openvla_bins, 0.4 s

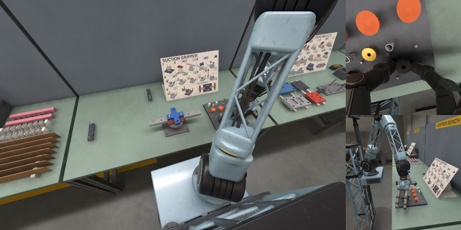R 426 8 878, 2 59 81, 100 6 -6, 26, tips 0 -26 176, 30 122 158, 0 23 178, -30 121 160. Base. Head -17 54. Camera 755, 0 -59 -81

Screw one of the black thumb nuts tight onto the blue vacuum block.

82 116 103 127 110 104 17 128 131 127 128 120 133 128 125 127 128 121 133 128 128 128 128 128
